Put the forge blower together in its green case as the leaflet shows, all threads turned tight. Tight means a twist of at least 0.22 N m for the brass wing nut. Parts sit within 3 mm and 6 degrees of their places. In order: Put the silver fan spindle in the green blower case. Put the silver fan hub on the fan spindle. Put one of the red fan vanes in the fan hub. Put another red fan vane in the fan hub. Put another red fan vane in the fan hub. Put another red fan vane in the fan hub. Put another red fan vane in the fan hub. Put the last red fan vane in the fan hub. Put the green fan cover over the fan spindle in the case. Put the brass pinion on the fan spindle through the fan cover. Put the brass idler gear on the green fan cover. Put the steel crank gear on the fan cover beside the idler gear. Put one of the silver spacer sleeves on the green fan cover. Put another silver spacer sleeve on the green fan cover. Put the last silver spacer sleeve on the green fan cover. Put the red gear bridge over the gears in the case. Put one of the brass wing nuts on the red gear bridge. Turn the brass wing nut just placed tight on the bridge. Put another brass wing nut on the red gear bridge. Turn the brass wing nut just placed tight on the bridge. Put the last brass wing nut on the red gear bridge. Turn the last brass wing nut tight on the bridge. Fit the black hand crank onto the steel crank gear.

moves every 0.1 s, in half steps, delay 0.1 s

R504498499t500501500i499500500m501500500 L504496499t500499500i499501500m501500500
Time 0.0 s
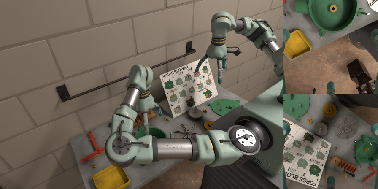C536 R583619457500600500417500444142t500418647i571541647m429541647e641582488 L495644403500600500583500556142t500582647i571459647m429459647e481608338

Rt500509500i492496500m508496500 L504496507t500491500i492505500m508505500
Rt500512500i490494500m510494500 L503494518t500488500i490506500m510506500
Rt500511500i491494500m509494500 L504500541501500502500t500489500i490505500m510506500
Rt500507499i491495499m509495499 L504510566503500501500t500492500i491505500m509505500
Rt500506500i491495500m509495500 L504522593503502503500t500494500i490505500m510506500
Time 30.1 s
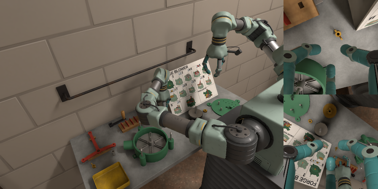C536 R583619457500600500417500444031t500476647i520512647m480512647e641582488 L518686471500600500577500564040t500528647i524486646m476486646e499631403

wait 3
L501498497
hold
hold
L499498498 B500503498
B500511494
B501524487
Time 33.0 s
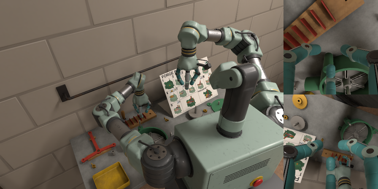C536 R545618435500600500406500467031t500476647i520512647m480512647e610582451 L486686465500600500590500543040t500528647i524486646m476486646e451631403

L509494495t500497500i498501500m502501500
L515492493501498502500t500495500i496502500m504502500
L523502493503496501500t500495500
L529514497503496501500t500496500i496502500m504502500
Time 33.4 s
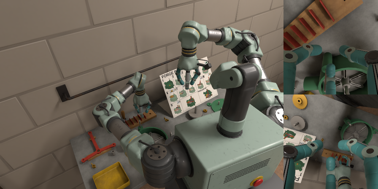C536 R546618435500600500406500467031t500476647i520512647m480512647e610582451 L487686464500600500590500543034t500524647i522487646m478487646e451631403

L523526514503494501500t500498500i498501500m502501500
L511530536505492503500t500494498i493504497m507504497
L496532560506490505500t500498499i498501499m502501499
L484532576506488505500t500495498i494504498m506504498
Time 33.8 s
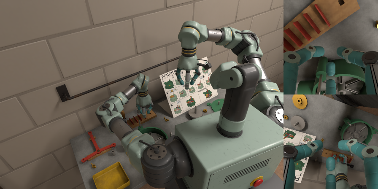C536 R546618435500600500406500467031t500476647i520512647m480512647e610582451 L490690467499600502589500546023t500519646i517490645m483490645e453634405

L476532579506490505500t500501501i501499501m499500501
L475532569506490505500t500497499i497502499m503502499
L483534547505494503500t500503502i503498502m497498502
L489532526t500503501
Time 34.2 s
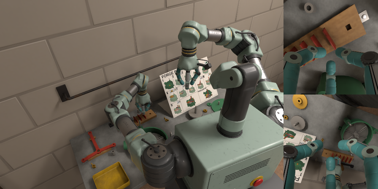C536 R546619435500600500406500467031t500476647i520512647m480512647e610582451 L487696479497600504586501551019t500517645i515491645m485492645e462635410

L497524509
hold
hold
hold
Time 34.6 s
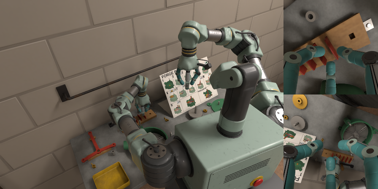C536 R546618435500600500406500467031t500476647i520512647m480512647e610582451 L486700482496600505585500552025t500521646i518490646m482490647e465637412

hold
L497512497503498501500
L497526497
L497538497
L499538496
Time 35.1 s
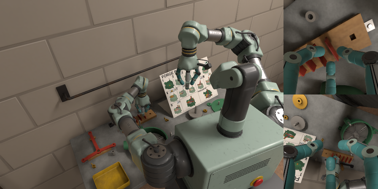C536 R546618435500600500406500467031t500476647i520512647m480512647e610582451 L486701482496600506585500553025t500521646i518490647m482490647e465639411

L499528496
hold
L501504497
hold
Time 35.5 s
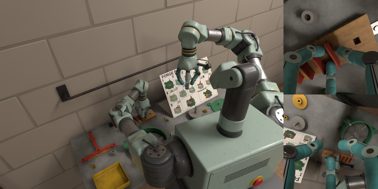C536 R546619435500600500406500467031t500476647i520512647m480512647e610582451 L485707482496600506585500553025t500521646i518490647m482490647e466642411

hold
hold
Lt500496500i497502500m504502500
Lt500495500i496502500
Lt500495500i496502500m504503500
